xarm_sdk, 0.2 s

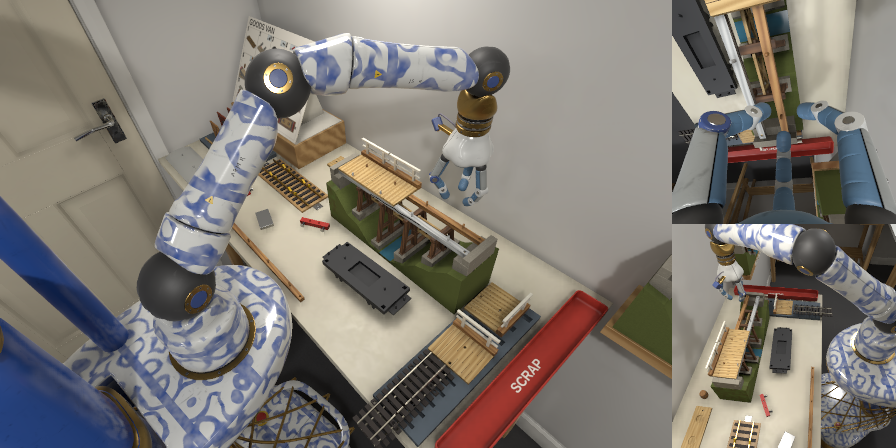R 566 -214 235, -2 3 -100, 63 -77 -4, 34, tips 0 -25 147, 22 13 146, -22 12 147. Base. Camera -23 -452 778, 49 51 -71, 64 -76 -10
arm.set_servo_cartesian([566.5, -213.9, 235.4, -177.9, 0.1, 39.2])
arm.set_gripper_position(205)
arm.move_thumb(0.0, -25.0, 146.6)
arm.move_index(21.6, 12.7, 146.5)
arm.move_middle(-22.1, 12.3, 146.7)
base.move(0.0, 0.0, 0.0)

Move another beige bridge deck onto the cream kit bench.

arm.set_servo_cartesian([578.8, -178.2, 241.1, -178.0, 0.1, 48.3])
arm.set_gripper_position(207)
arm.move_thumb(0.0, -25.5, 146.7)
arm.move_index(21.7, 12.8, 146.4)
arm.move_middle(-22.8, 13.0, 147.0)
base.move(-0.2, -0.1, 0.0)
